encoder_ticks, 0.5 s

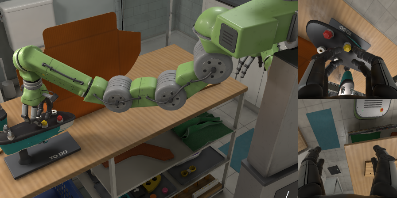R joints 24 -29 83 62 113 156 -1, 416 -342 113, 0 0 -100, 0 100 0, 126, tips 18 -74 147, 18 74 147, -18 74 147, -18 -74 147. L joints 57 45 24 50 117 154 9, 409 687 195, 5 4 -100, -64 77 0, 24, tips 18 20 147, 18 -20 147, -18 -19 146, -18 20 147. Torso joints 745. Base. Camera -613 790 982, 71 -38 -59, -47 -88 1
2317,1713,2995,2755,3332,3826,2039,126,18,-74,147,18,74,147,-18,74,147,-18,-74,147,2694,2555,2320,2618,3374,3797,2149,24,18,20,147,18,-20,147,-18,-19,146,-18,20,147,745,0,0,2048

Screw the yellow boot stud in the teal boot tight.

2317,1713,2994,2755,3332,3826,2039,126,18,-74,147,18,74,147,-18,74,147,-18,-74,147,2693,2593,2220,2702,3220,3907,2776,24,18,20,147,18,-21,147,-18,-19,146,-18,20,147,745,0,0,2048
